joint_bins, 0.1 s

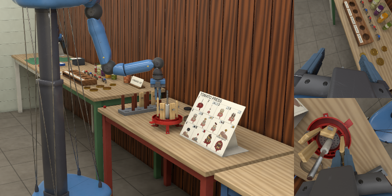R joints 65 8 94 0 -103 81, 253 -584 967, 0 1 -100, -56 83 0, 11. L joints 38 8 129 0 -95 0, 460 512 1196, 53 41 -74, 62 -79 0, 94. Torso joints 845. Base. Camera -2069 -2101 1673, 80 55 -25, 57 -82 0

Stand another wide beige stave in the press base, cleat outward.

128 128 127 128 130 129 0 128 128 128 128 128 128 255 128 128 128 128
